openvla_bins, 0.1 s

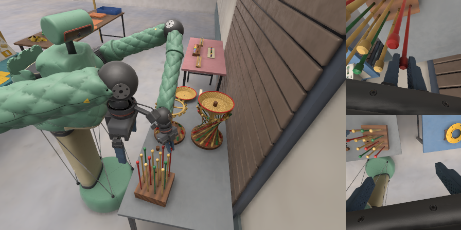R -133 82 536, -6 75 66, -8 65 -75, 110. L -11 188 986, 18 88 44, 71 -43 56, 15. Base. Camera 1868, 5 -75 -66

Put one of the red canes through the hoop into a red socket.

128 128 128 128 128 128 255 128 128 127 128 128 128 17 128 128 128
